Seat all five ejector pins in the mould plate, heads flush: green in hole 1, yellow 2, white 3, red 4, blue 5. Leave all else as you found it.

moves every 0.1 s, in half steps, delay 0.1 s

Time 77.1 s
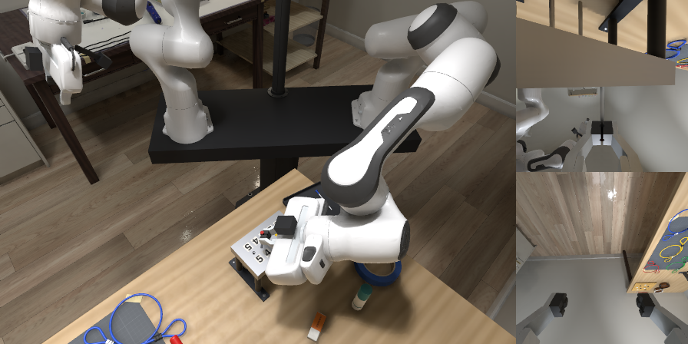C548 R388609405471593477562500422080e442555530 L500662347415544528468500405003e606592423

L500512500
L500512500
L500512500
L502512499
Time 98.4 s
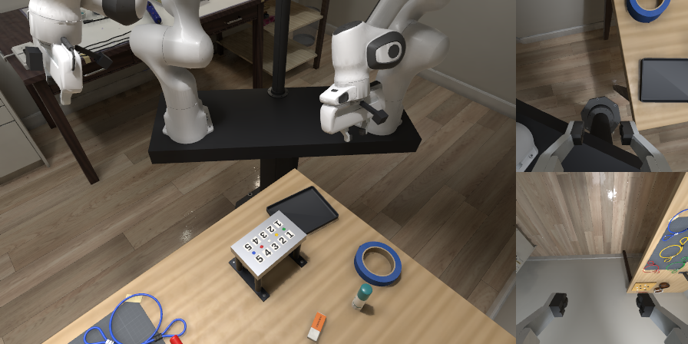C548 R388609405471593477563500422080e442555530 L567659425520591465414500449041e628543505

hold
hold
hold
hold
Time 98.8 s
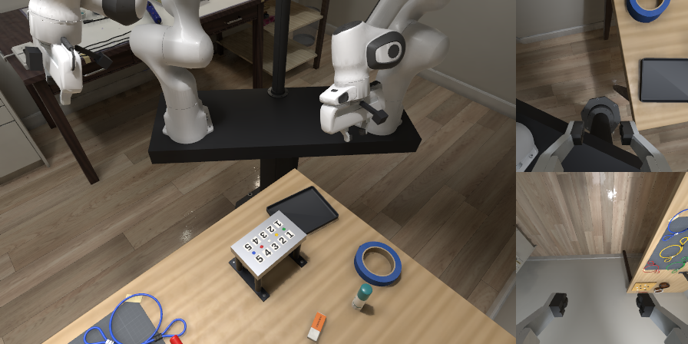C548 R388609405471593477562500422080e442555530 L567659425520591465414500449041e628543505

hold
hold
hold
hold
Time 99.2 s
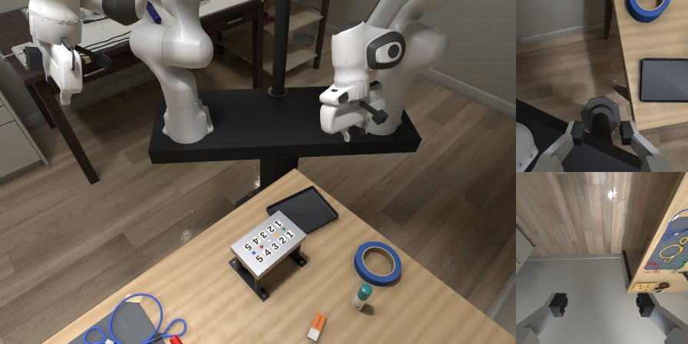C548 R388609405471593477562500422080e442555530 L567659425520591465414500449041e628543505

done
